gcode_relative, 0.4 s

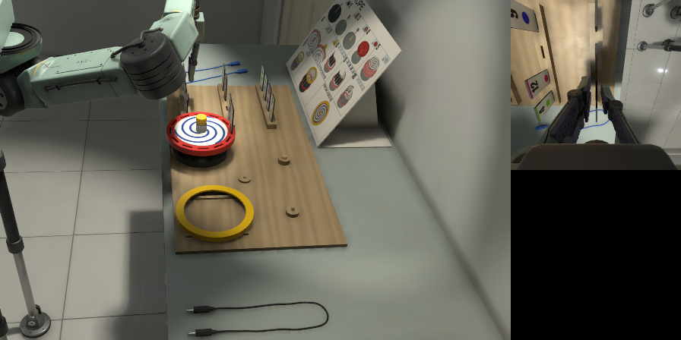R 592 177 101, 0 0 -100, -100 1 0, 15. Base. Camera 510 -1135 826, 17 77 -61, 99 -15 9

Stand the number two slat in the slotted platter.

G91 G1 X0.2 Y0.0 Z-13.4 A0.0 B0.0 C0.0 S0.0
